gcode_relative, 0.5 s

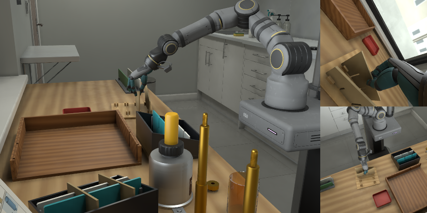R 498 -301 74, 1 -19 -98, 100 -8 2, 0, tips 13 33 104, 17 45 105, 4 45 105. Base. Camera 761 921 401, -27 -92 -29, -96 28 1

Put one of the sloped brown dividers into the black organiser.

G91 G1 X0.0 Y0.3 Z28.8
M100 (index) 0.4 -1.6 -0.6
M100 (middle) 0.0 -0.9 -0.1
